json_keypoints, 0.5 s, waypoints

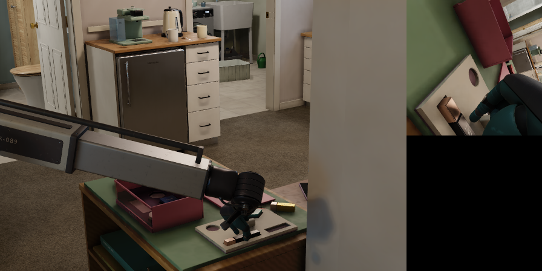R 626 -448 841, 41 -1 -91, 14 99 5, 8, tips 15 28 121, 16 70 123, 7 33 73, -8 29 68, -17 31 59. Base. Camera -358 -1411 1554, 63 71 -30, 74 -67 -3
{"arm": {"points": [576.7, -446.0, 950.4, 624.1, -461.3, 840.3, 628.0, -434.0, 841.7], "thumb": [15.3, 28.5, 121.2], "index": [15.5, 69.5, 122.8], "middle": [7.3, 32.7, 73.1], "ring": [-7.7, 28.8, 67.8], "little": [-16.8, 30.7, 58.9]}, "base": [0.0, 0.0, 0.000]}

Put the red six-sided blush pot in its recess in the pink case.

{"arm": {"points": [577.2, -444.7, 962.4, 624.1, -462.8, 852.1, 628.8, -429.8, 853.8], "thumb": [15.1, 23.5, 122.0], "index": [15.5, 71.6, 122.9], "middle": [6.4, 35.5, 84.0], "ring": [-8.7, 30.6, 73.8], "little": [-17.7, 30.9, 68.6]}, "base": [-0.1, -0.1, 0.000]}
